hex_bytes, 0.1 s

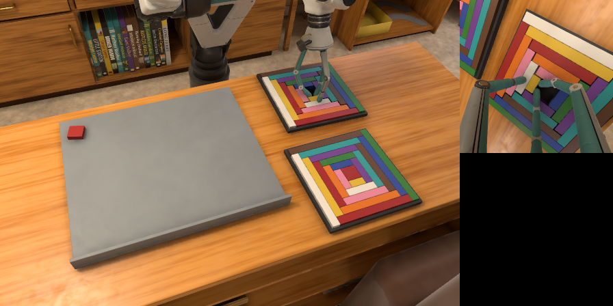R 279 750 839, 10 95 -30, -29 32 90, 23, tips 0 -31 199, 11 5 199, -9 6 200. Base. Camera 776, 3 78 63, 100 -4 0

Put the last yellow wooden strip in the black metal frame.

80D7ED79A800800800E238008008007E37F980A800800800800800800
